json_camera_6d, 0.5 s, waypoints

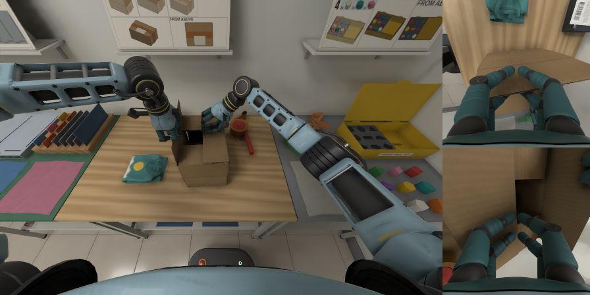R -62 -83 608, -65 48 59, -76 -38 -53, 2, tips 19 -9 130, 19 10 131, -19 10 131, -19 -8 131. L -164 -45 512, 0 45 89, -3 -89 45, 4, tips 18 10 131, 19 -10 131, -19 -10 131, -19 10 131. Base. Head 0 52. Camera 639, 0 -62 -79
{"right": {"position": [-0.062, -0.083, 0.608], "rotation": [0.031, 0.790, -0.613, -0.763, -0.377, -0.525], "gripper": 0.002, "thumb": [0.019, -0.009, 0.130], "index": [0.019, 0.010, 0.131], "middle": [-0.019, 0.010, 0.131], "ring": [-0.019, -0.008, 0.131]}, "left": {"position": [-0.164, -0.045, 0.512], "rotation": [-1.000, 0.023, -0.015, -0.027, -0.894, 0.447], "gripper": 0.004, "thumb": [0.018, 0.010, 0.131], "index": [0.019, -0.010, 0.131], "middle": [-0.019, -0.010, 0.131], "ring": [-0.019, 0.010, 0.131]}, "base": [0.000, 0.000, 0.000], "head": [0.001, 0.900]}

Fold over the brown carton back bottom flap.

{"right": {"position": [-0.053, -0.084, 0.608], "rotation": [0.046, 0.810, -0.585, -0.882, -0.242, -0.404], "gripper": 0.006, "thumb": [0.019, -0.013, 0.132], "index": [0.019, 0.010, 0.132], "middle": [-0.019, 0.010, 0.131], "ring": [-0.019, -0.010, 0.132]}, "left": {"position": [-0.169, -0.045, 0.512], "rotation": [-1.000, 0.022, -0.016, -0.027, -0.894, 0.447], "gripper": 0.004, "thumb": [0.018, 0.010, 0.131], "index": [0.019, -0.010, 0.131], "middle": [-0.019, -0.010, 0.131], "ring": [-0.019, 0.010, 0.132]}, "base": [0.000, 0.000, 0.000], "head": [0.001, 0.900]}
